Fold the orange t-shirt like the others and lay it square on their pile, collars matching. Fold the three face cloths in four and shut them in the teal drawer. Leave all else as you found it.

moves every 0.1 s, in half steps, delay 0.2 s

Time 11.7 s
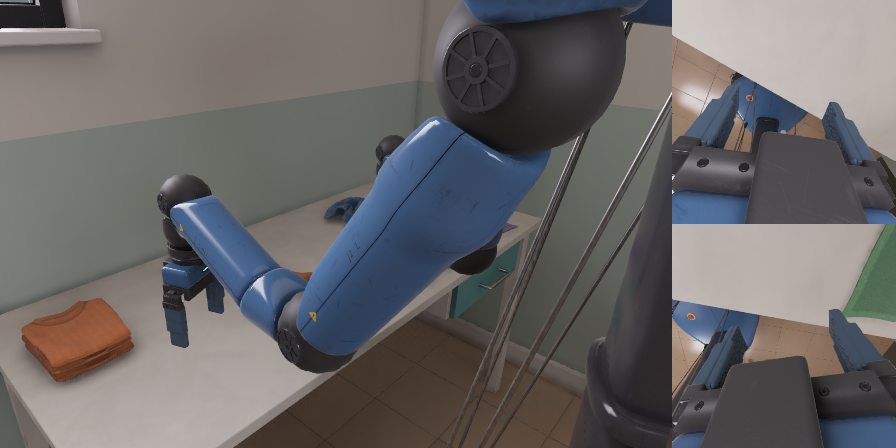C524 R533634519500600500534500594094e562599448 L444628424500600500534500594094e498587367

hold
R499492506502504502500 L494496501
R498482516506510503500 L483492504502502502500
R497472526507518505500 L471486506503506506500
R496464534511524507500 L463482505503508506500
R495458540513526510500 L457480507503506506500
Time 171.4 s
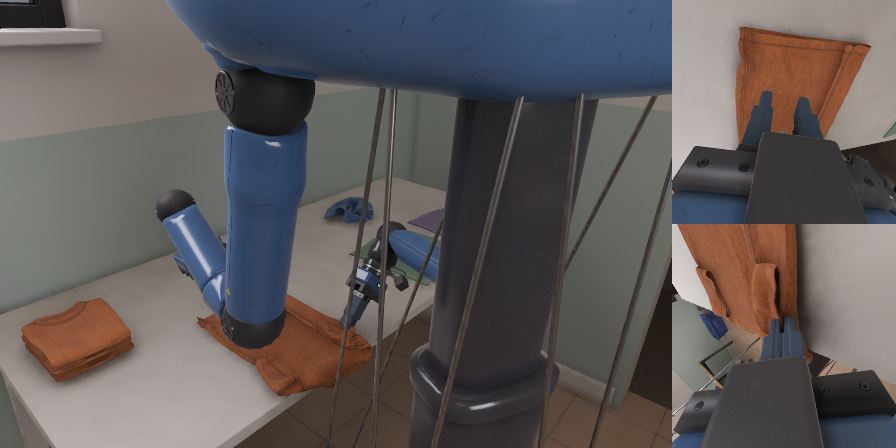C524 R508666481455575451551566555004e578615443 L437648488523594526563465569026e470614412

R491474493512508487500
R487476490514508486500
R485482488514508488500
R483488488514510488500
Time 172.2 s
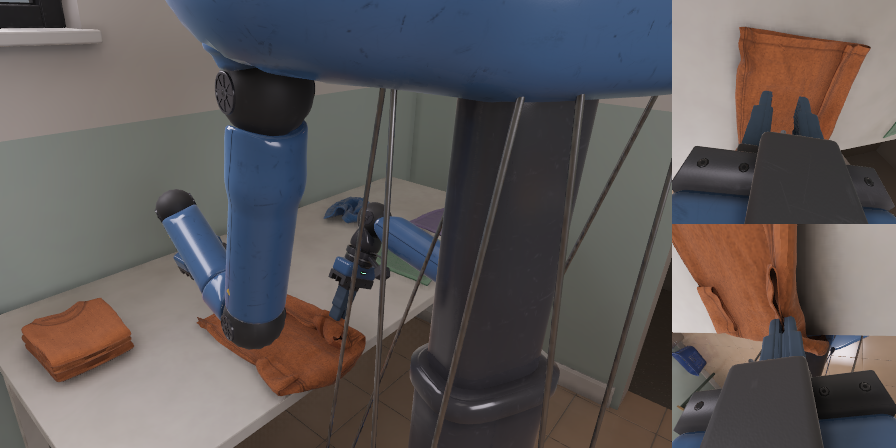C524 R502658476468590472570543557004e580615439 L437648488523594526563465569026e470614412

R480502485512514483500
R480502485512512485500
R481504488510512487500
R481508488508512487500
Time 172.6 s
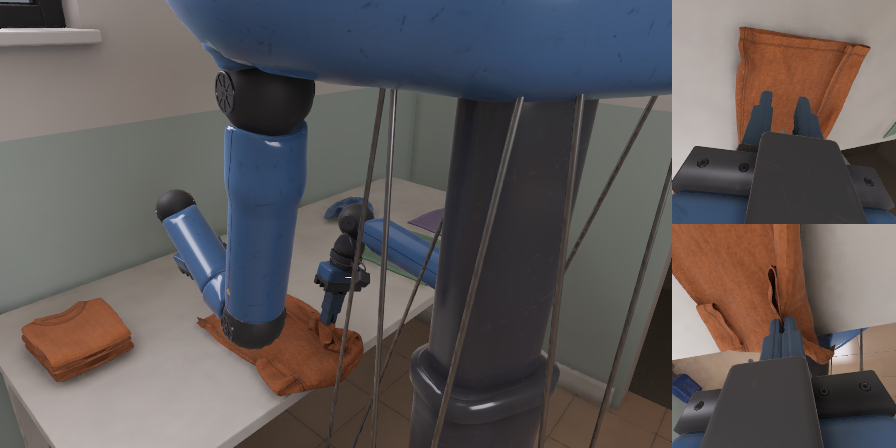C524 R498659473477596484580528552003e579615441 L437648488523594526563465569026e470614412

R481514488506510487500
R483518488506510487500
R485522488508512487500
R485524490508512487500
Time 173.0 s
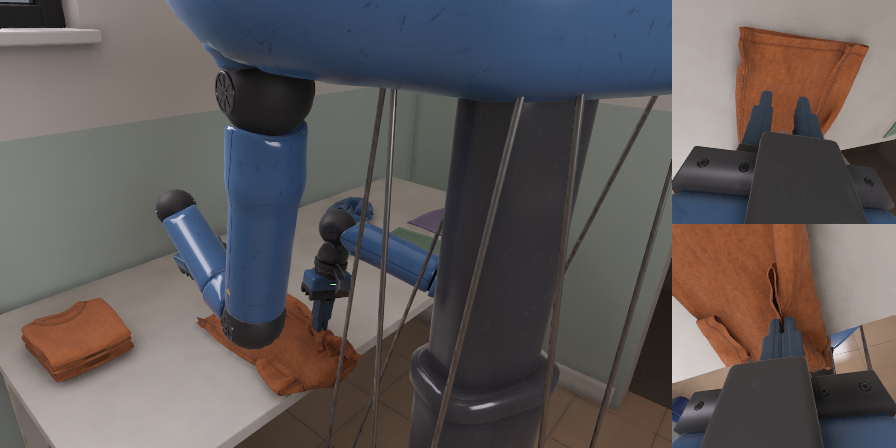C524 R493661471486599492587516547003e574615443 L437648488523594526563465569026e470614412

R489520493505508491500
R493514495503504494500
R496506498
hold
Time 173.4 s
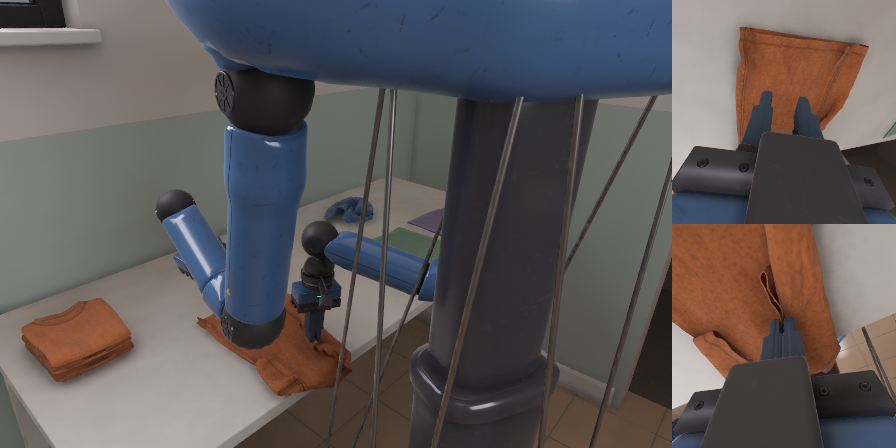C524 R490666469494600497591506540003e569615444 L437648488523594526563465569026e470614412

hold
hold
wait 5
R504494502500498502500
R509488505497496506500
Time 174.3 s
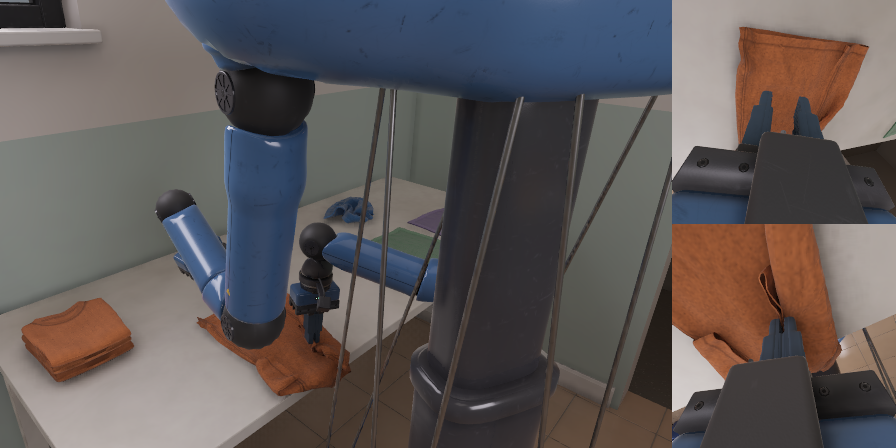C524 R490667469495600497591506540003e568615444 L437648488523594526563465569026e470614412

R513484508495492509500
R515480510494490513500
R517480510492490513500
R517482510492490513500
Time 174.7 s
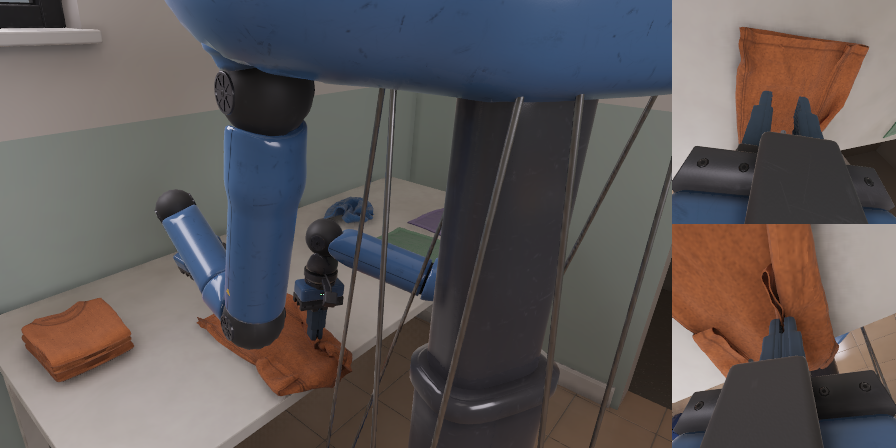C524 R492664470491599495590510543003e571615443 L437648488523594526563465569026e470614412

R519488510494490513500
R519492512494490513500
R519496512490488513500
R519498512488488513500
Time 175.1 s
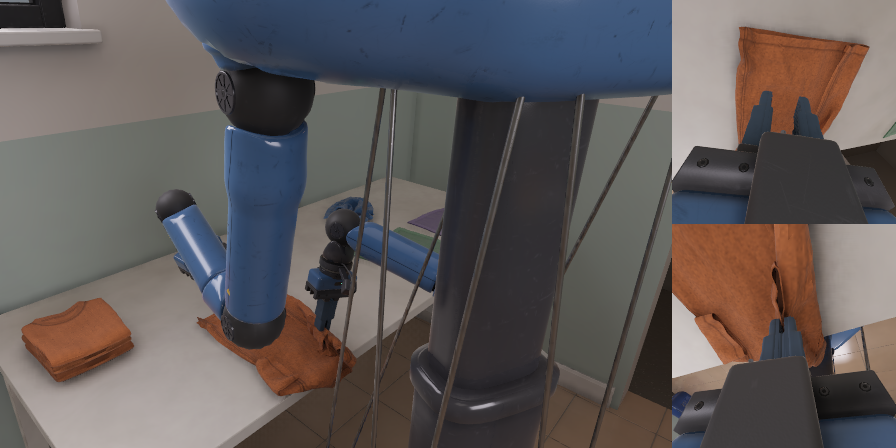C524 R496661472481598489584522549003e577615442 L437648488523594526563465569026e470614412

R521500513490488515500
R520502515490486515500
R520502515488486515500
R519502512488488515500
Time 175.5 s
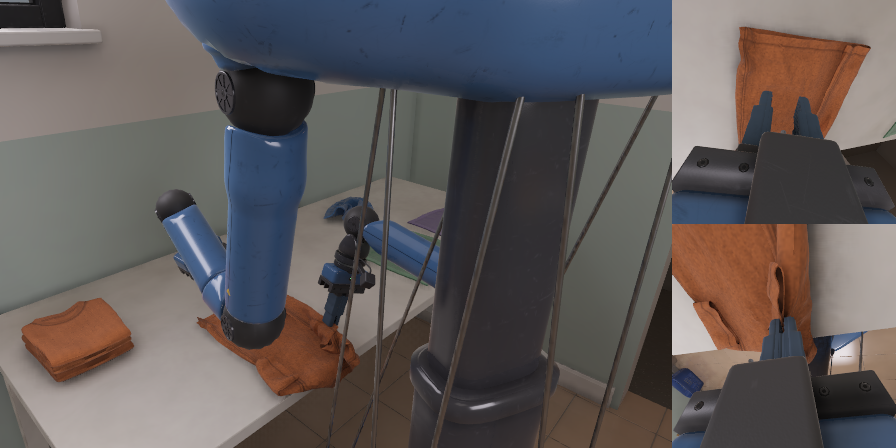C524 R500660475472594480576535554003e581615440 L437648488523594526563465569026e470614412

R519506512488488513500
R519510512489488511500
R515512512489490511500
R513516512489492511500
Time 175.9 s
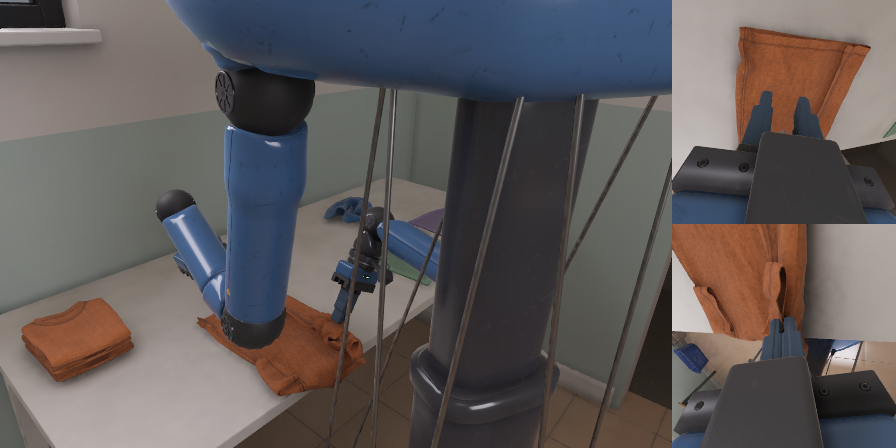C524 R505661478464588468566548558003e581615439 L437648488523594526563465569026e470614412

R515518512490492513500
R515520510491492511500
R513520510491494509500
R509520509491498507500
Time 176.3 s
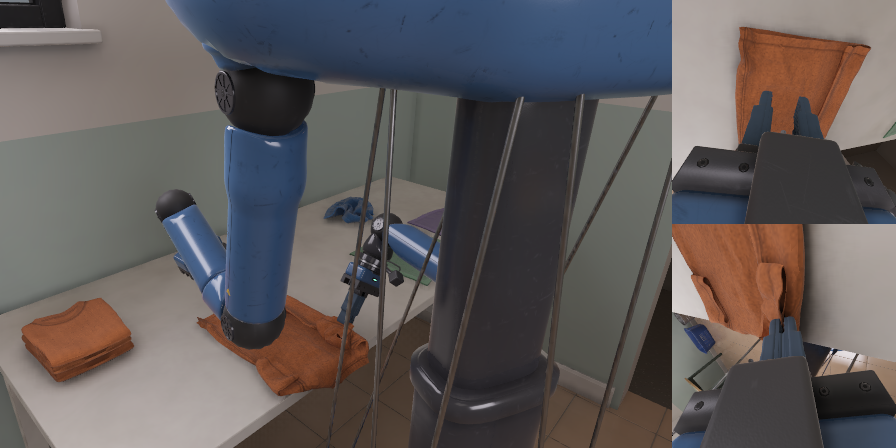C524 R508664481459581458557559558003e579615441 L437648488523594526563465569026e470614412

R507516509493500505500
R505510507496500503500
hold
R500502498
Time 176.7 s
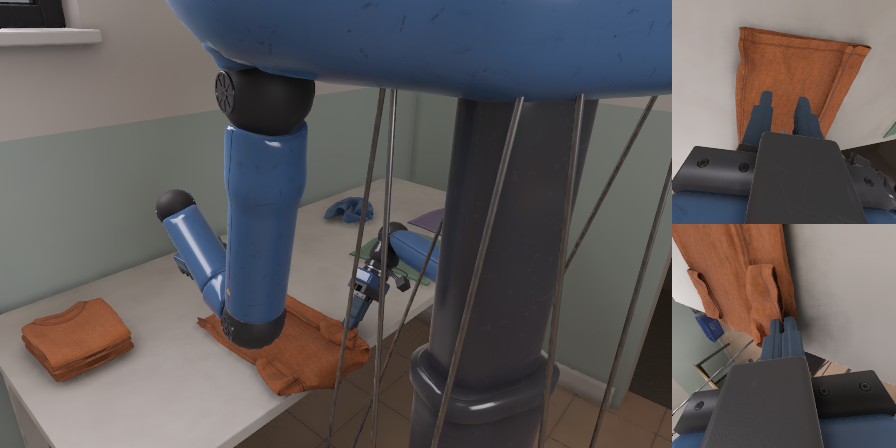C524 R510669483455575452551566555003e578615443 L437648488523594526563465569026e470614412

hold
hold
hold
hold
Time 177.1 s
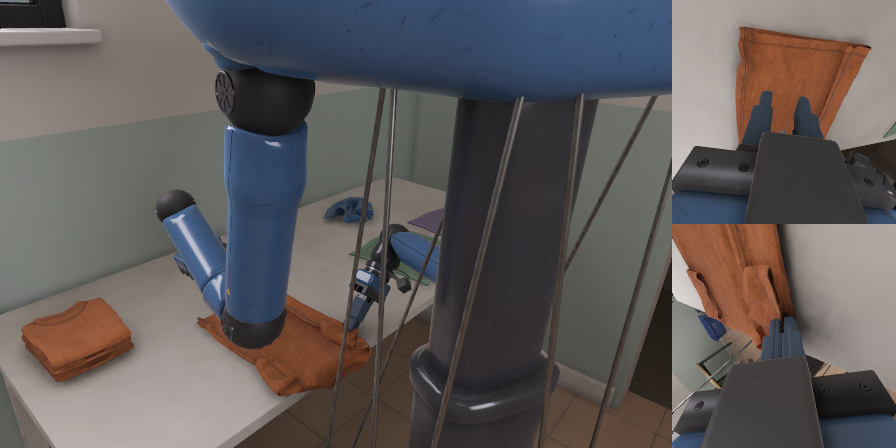C524 R510670483455575451551567554003e578615443 L437648488523594526563465569026e470614412

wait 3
R498496500491500509507
R496494500484500516517
R496492498489500511500
R495492495
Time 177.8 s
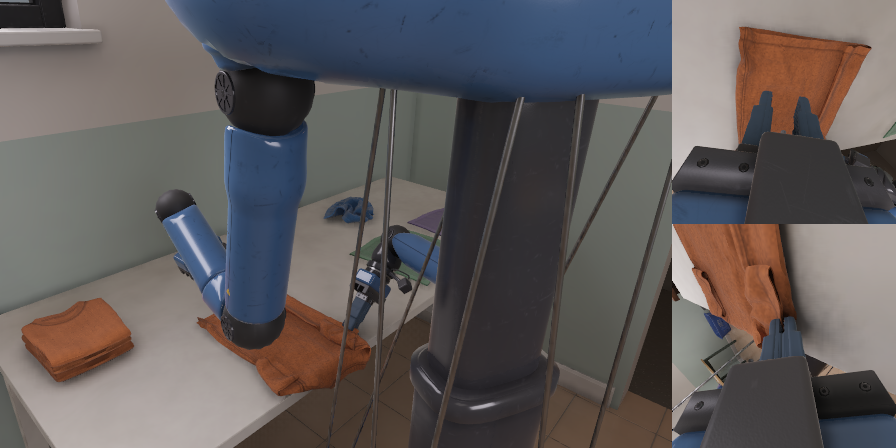C524 R510669483451570448548571551003e578615444 L437648488523594526563465569026e470614412

hold
R500498498
R500496500
R500494500
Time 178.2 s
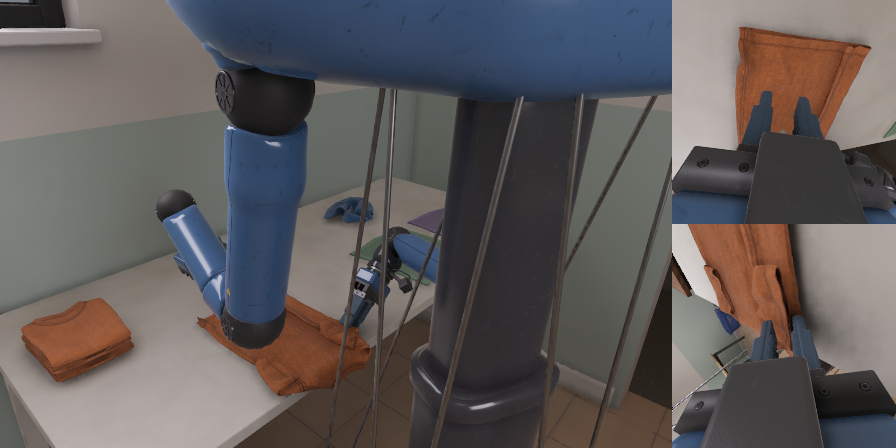C524 R509668482449567446546574549020e577615445 L437648488523594526563465569026e470614412

R498492498
R499492496
R497492496
R497494496
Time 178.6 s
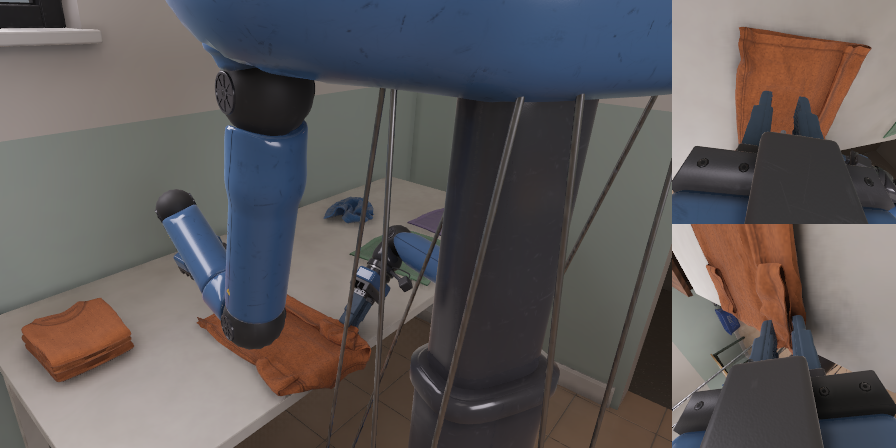C524 R509667482449567446546574549020e577615445 L437648488523594526563465569026e470614412

R497494496
R495494495
hold
hold
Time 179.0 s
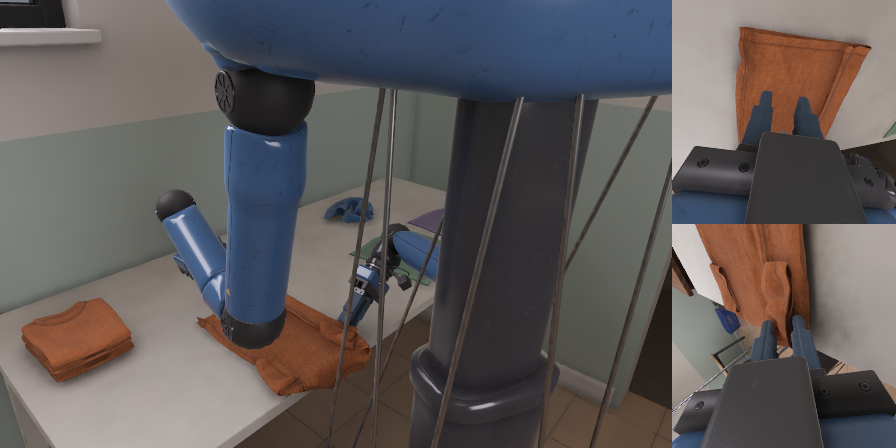C524 R508665481450567446546574549020e578615444 L437648488523594526563465569026e470614412

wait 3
R498500498500498502500
R494500497500498502495
R494500497
R496502498500500500489
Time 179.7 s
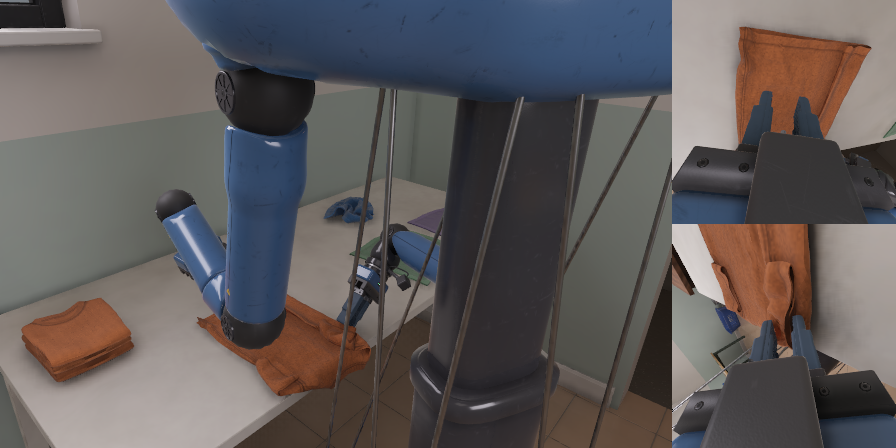C524 R508665480449567445545575549020e577615444 L437648488523594526563465569026e470614412

R500504500
R502504502500500500480
R502504502
R504506502
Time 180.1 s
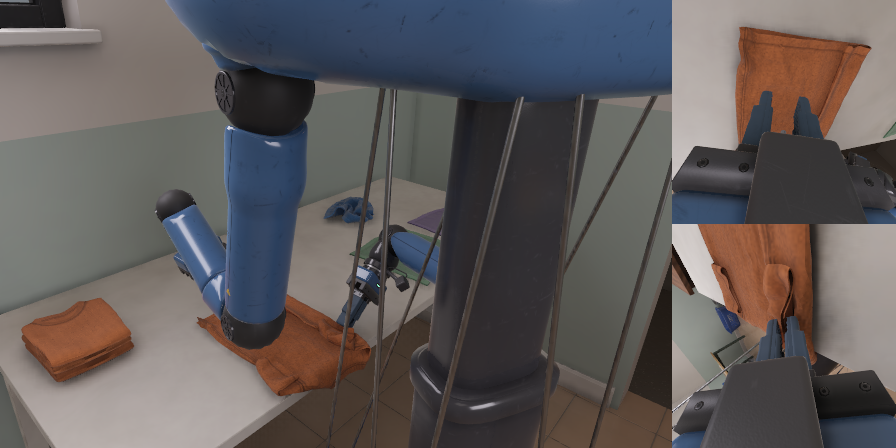C524 R507666480449567445545575549003e577615444 L437648488523594526563465569026e470614412

hold
hold
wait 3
R498494500502500498500
R498490498505500495500
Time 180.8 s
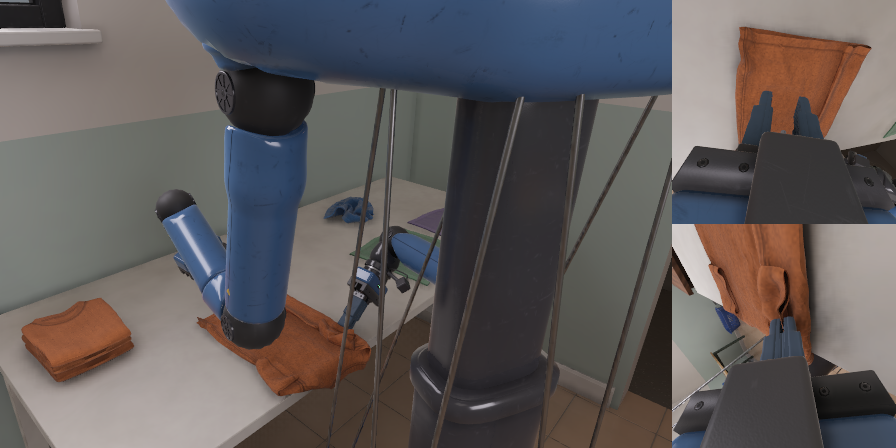C524 R508667481449567445545575549003e577615445 L437648488523594526563465569026e470614412

R497486496507502493500
R495484493509502491500
R493484493511502489500
R493486493511504489500
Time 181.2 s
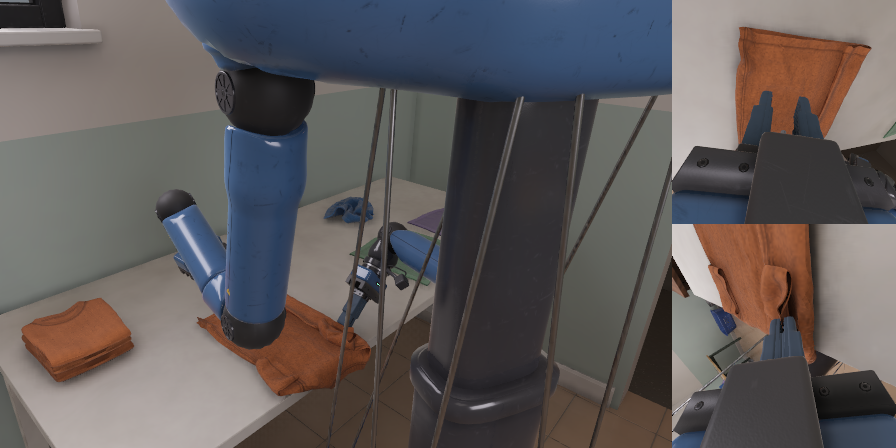C524 R507665480451570448547571551003e578615443 L437648488523594526563465569026e470614412

R491486493511506489500
R491486493512508487500
R489488491512508487500
R489490491514508488500
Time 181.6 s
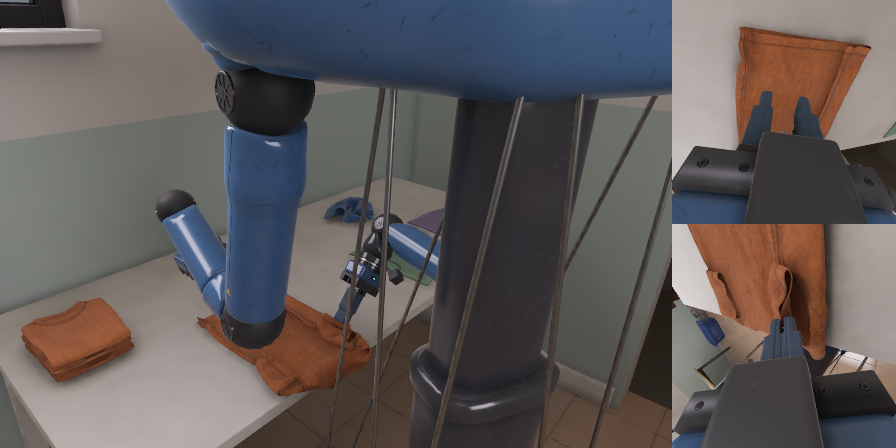C524 R505662479456578456555562556002e579615441 L437648488523594526563465569026e470614412

R491492493511508489500
R493496495507506493500
R496498498
hold
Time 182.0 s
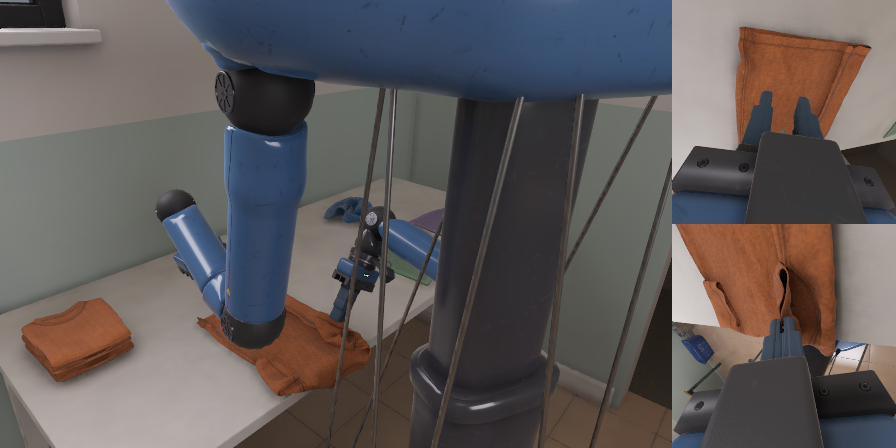C524 R503659477462586466564551557002e581615439 L437648488523594526563465569026e470614412

hold
hold
R497498496502502496500
R491496493505506493500
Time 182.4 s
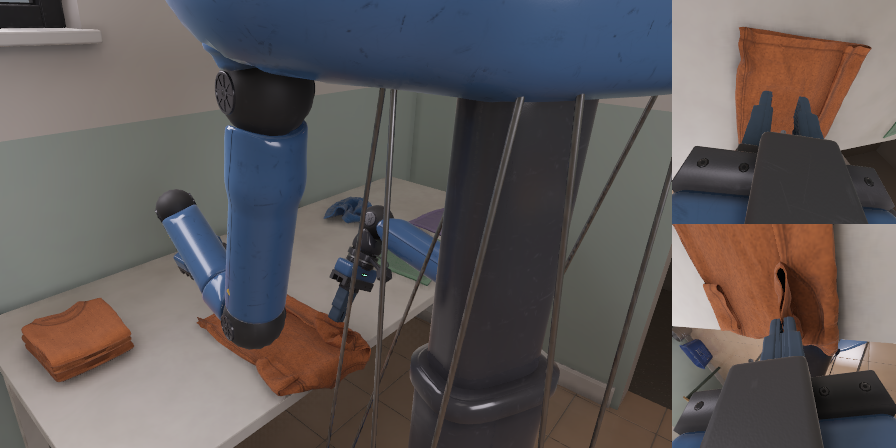C524 R502659477462587467565550557002e581615439 L437648488523594526563465569026e470614412

R487496490507510491500
R485496488509512489500
R483496488510512487500
R483498488510512487500
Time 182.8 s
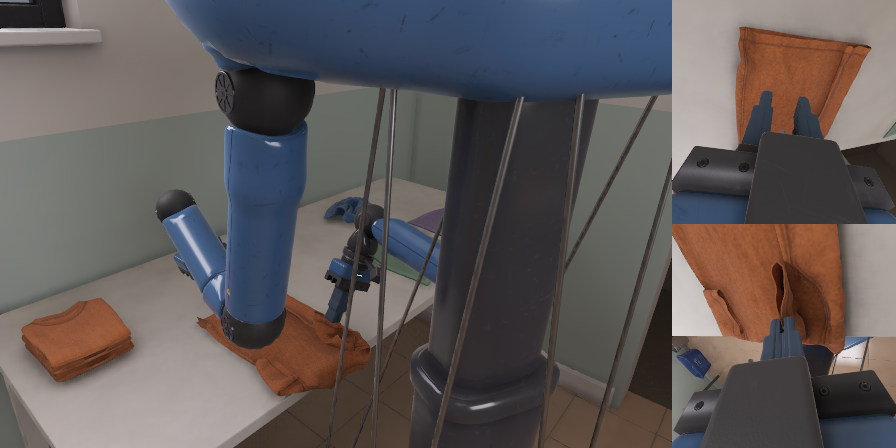C524 R500659475466590473571544555002e581615439 L437648488523594526563465569026e470614412

R485500488510510487500
R485500490509510489500
R485502490507510489500
R487506490505510489500
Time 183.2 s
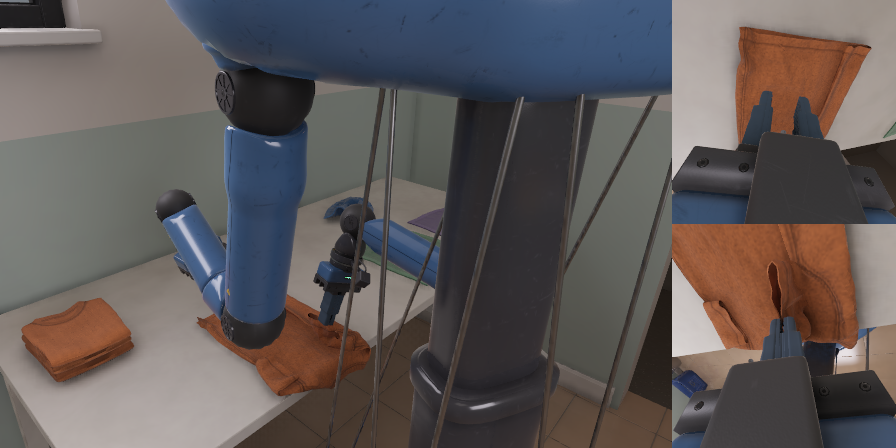C524 R497658472473595482579532552002e579615440 L437648488523594526563465569026e470614412

R487508490505510489500
R487510490505508489500
R487514492505508489500
R487518492507508489500
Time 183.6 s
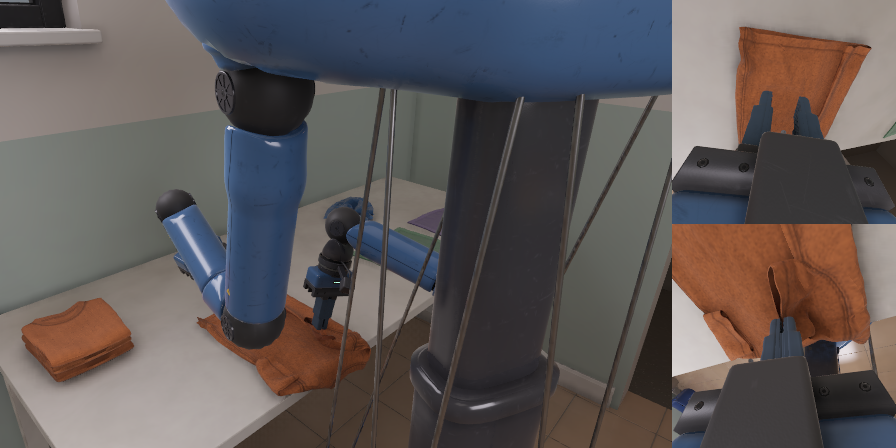C524 R493660470481597489586522547002e576615442 L437648488523594526563465569026e470614412

R487520492505508489500
R487520492505508491500
R491516495505506493500
R495512495503504494500
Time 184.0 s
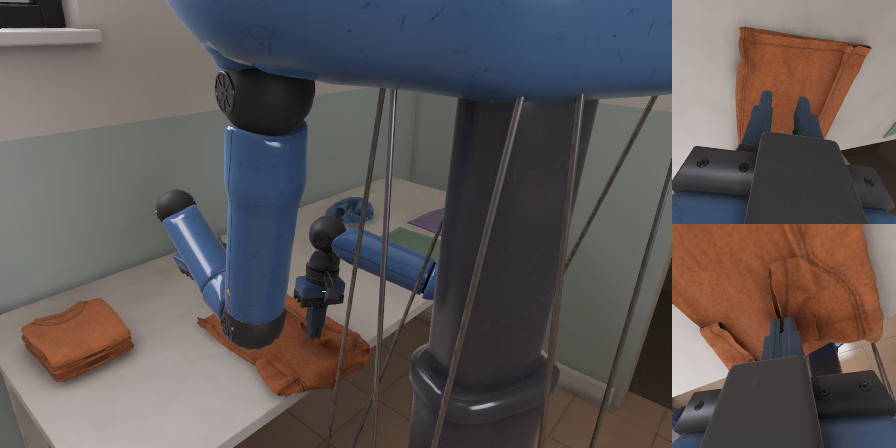C524 R490664469489599494590513542002e572615443 L437648488523594526563465569026e470614412

hold
hold
R500500500
hold
